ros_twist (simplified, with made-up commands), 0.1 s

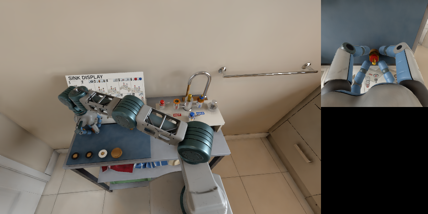R 463 503 41, 0 0 -100, 71 71 0, 38, tips 0 -29 157, 29 0 157, 0 29 157, -29 0 158. Base. Head -5 50. Camera 17 157 727, 64 -6 -77, -9 -100 0

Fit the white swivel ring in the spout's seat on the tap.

twist: {linear: {x: -0.001, y: -0.004, z: 0.049}, angular: {x: 0.00, y: 0.00, z: 0.00}}
gripper: {position: 0.038}
thumb: {thumb_x: 0.000, thumb_y: 0.000, thumb_z: 0.000}
index: {index_x: 0.000, index_y: 0.000, index_z: 0.000}
middle: {middle_x: 0.000, middle_y: 0.000, middle_z: 0.000}
ring: {ring_x: 0.000, ring_y: 0.000, ring_z: 0.000}
cmd_vel: {linear: {x: 0.000, y: 0.000}, angular: {z: 0.00}}
head: {pan: 0.00, tilt: 0.00}
